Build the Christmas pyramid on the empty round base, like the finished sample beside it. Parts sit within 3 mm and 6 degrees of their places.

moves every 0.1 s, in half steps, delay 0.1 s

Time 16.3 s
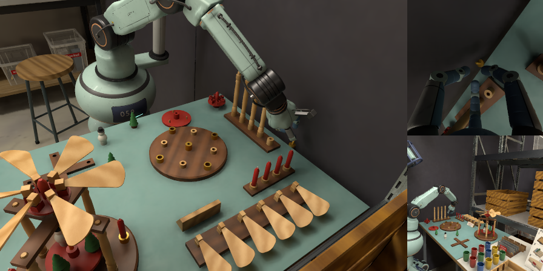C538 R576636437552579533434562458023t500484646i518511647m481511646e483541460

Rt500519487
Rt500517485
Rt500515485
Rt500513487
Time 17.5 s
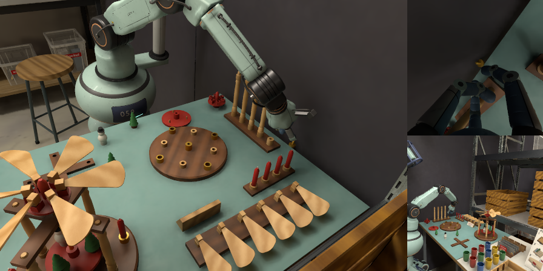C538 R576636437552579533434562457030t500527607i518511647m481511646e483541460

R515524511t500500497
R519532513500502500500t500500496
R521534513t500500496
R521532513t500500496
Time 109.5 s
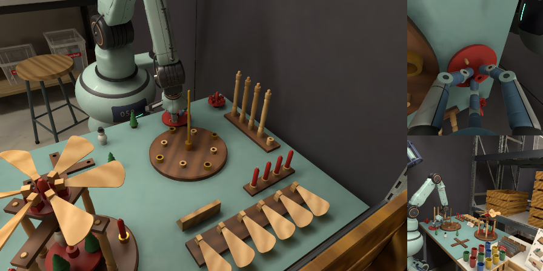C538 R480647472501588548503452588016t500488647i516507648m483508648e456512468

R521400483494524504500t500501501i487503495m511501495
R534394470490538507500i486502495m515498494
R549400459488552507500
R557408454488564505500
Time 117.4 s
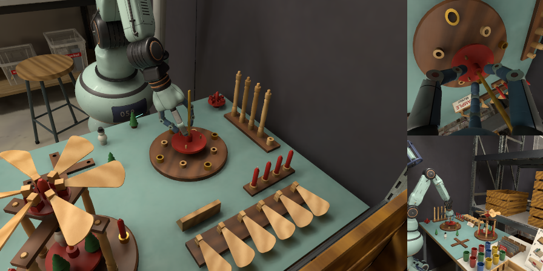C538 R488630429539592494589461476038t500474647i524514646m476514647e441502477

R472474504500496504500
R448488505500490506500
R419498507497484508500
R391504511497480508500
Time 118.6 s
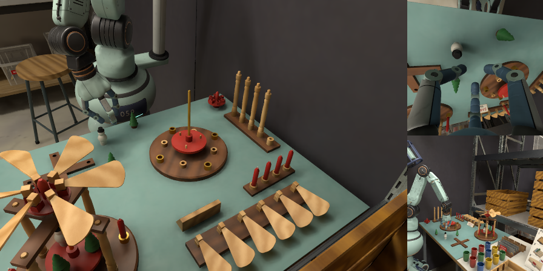C538 R429629436525597503596475513038t500473647i524514646m476514647e427498483

R464514504502494504500
R482516501500496502500
R494516502
R500512500
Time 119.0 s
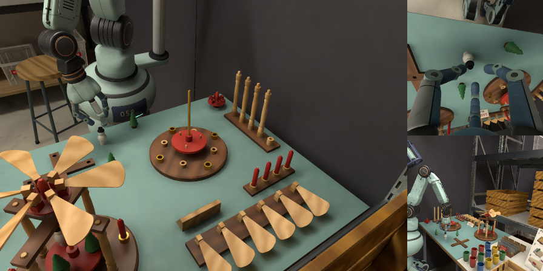C538 R422633437523597505596476517038t500473647i524514646m476514647e425499480

hold
R500502500
R500502500
hold
hold
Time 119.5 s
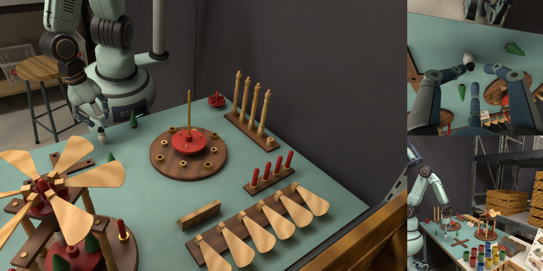C538 R422634437523597505596477517038t500473647i524514646m476514647e424499478

hold
R498506500t500497500i502501500m498501500
R496516498500500502500
R496534498
R498546498
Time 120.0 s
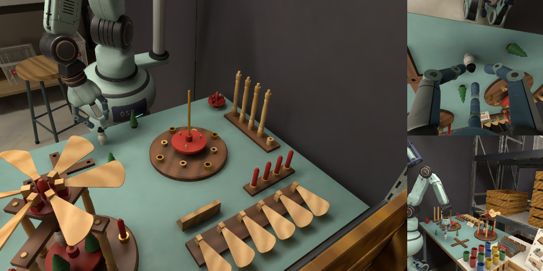C538 R422635437522597505596477517041t500471647i525514646m475514647e424500476

R498552498
R500550498
R500538500
R500524500498500500500
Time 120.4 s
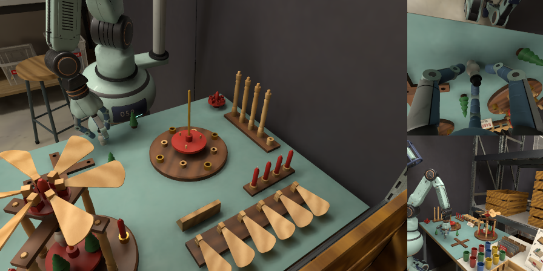C538 R422646436522597505596477517043t500470647i525515646m475515647e422505466

R500512500
hold
hold
hold
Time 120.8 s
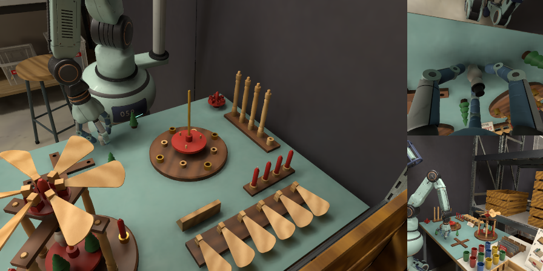C538 R422649436522597504596478517043t500470647i525515646m475515647e421507462

Rt500511500i491495500m505497500
hold
Rt500505500i496497500
Rt500503500i496498500m505497500
Rm505497500
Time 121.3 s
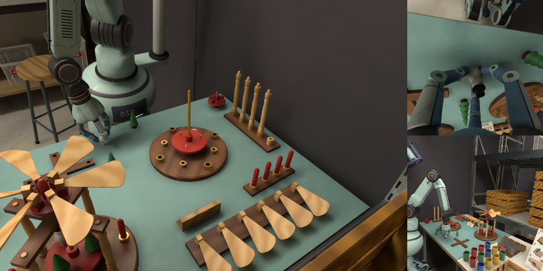C538 R422649436522597504596478517028t500479647i519511647m479512647e421507463

Rt500509496i489494495m510494495
Rt500516492i480488488m519489489
Rt500517492i480488488m519489488
R500494500t500513494i483490490m516491491
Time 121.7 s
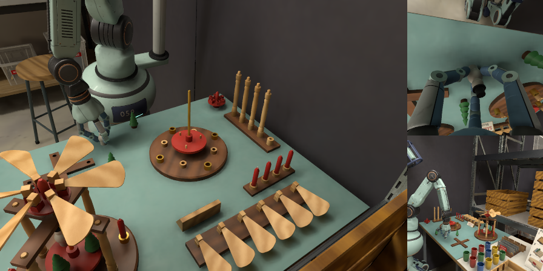C538 R422649436522597504596478517022t500482646i517510646m482510646e421507463

R500482500i484491491m515492492
R508474501500502500500t500512495i485491492m514492493
R524472500500506500500
R550472497500514500500
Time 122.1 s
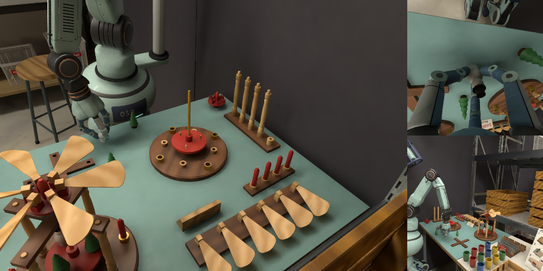C538 R423646436522597504596478516022t500482646i517510646m482510646e422505466

R582468497502524502500t500511495m513492493
R606466497502530502500i486492492m513493493
R621464496500534500500i486492493m512493494
R627464494500536500500t500510496i487492493
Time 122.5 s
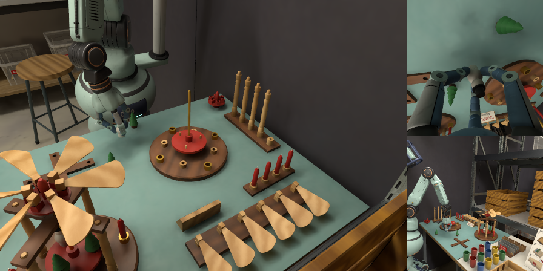C538 R442639435521598500598479498023t500482646i516510646m482510646e430501475

R625464494500536498500
R621466494498534498500
R617468493500532498500t500510495
R601474494500528496500m512494494
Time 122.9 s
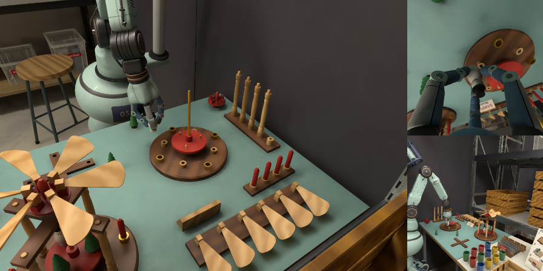C538 R468631434520598494594480473023t500481646i516510646m482510646e436499483

R582480495500524496500
R562488496498518498500
R542496497500512498500t500509496i488493494m511494494
R524506498500506498500t500508497i490494495m509495496
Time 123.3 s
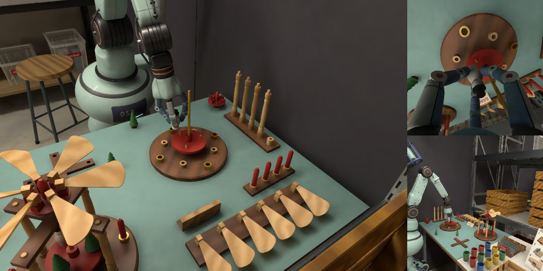C538 R484628433520598491588479458023t500482646i516510646m482511646e439499484

R508514499
R502516500i489493495m510495496
R500510500m510495495
R500504500
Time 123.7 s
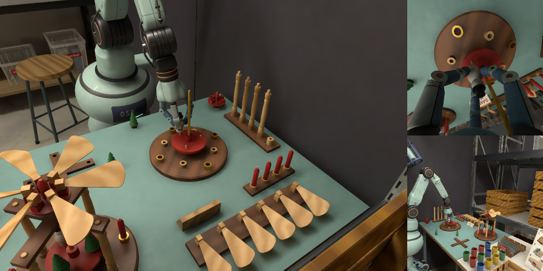C538 R486630433520598491588478457023t500481646i517510646m482511646e442500482

hold
Ri490494495m509495496
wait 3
R500502502
R502506506500500498500
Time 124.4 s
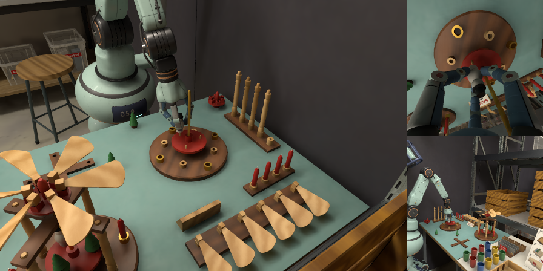C538 R486631433520598491588478457023t500481646i517510646m482511646e442500482

R501508508502500496500
R501508508502500496500
R500508504
R500510502
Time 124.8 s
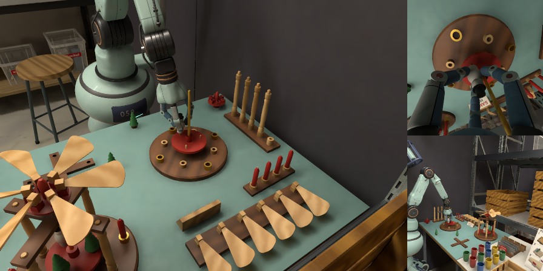C538 R486632434522597492587476457023t500481646i517510646m482511646e442501481

R500512500t500507497m508496496
R500512500
R500510500
R500510500
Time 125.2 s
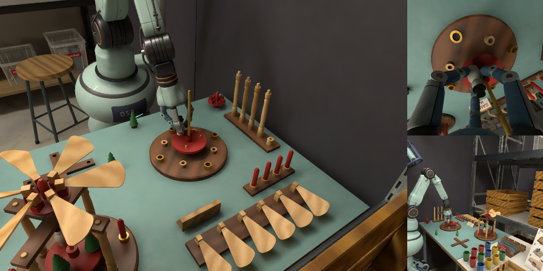C538 R486635434522597492587477457023t500481646i517510646m482511646e443502480

R500508500
R500504500t500508496i490493494m510495496
hold
hold
